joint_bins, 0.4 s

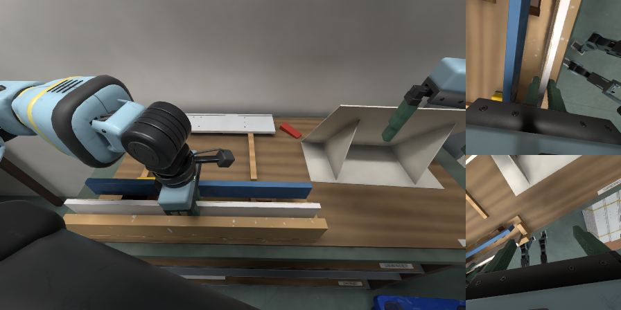R joints 138 40 -93 93 108 -100 54, 513 -218 1108, 0 0 -100, 0 -100 0, 110. L joints 118 50 -92 138 89 -84 15, 347 166 947, 5 -8 -100, -95 -30 -2, 17. Torso joints 417. Base. Head 18 47. Camera 184 25 1324, 65 22 -73, 32 -95 0

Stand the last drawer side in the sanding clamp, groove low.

126 128 128 129 128 128 125 255 129 129 129 128 130 127 128 73 128 128 128 128 128 128
